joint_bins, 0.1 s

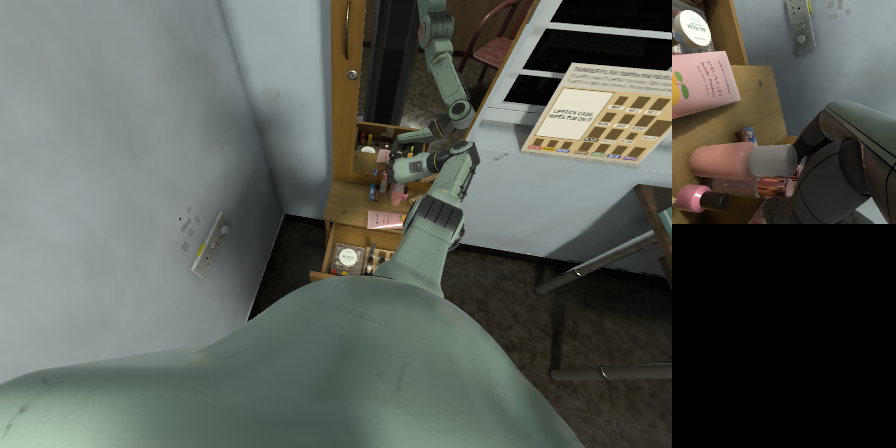R joints 17 52 28 49 -86 -149, 782 -43 244, 52 22 -82, -40 92 0, 15, tips 19 32 149, 21 80 150, 8 52 89, -13 48 80. Torso joints 591. Base. Camera 96 17 1005, 50 13 -86, 25 -97 0

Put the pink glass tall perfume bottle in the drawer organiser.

128 128 128 128 128 128 32 128 129 129 128 127 128 128 128 128 128 128 128 128 128 128 128
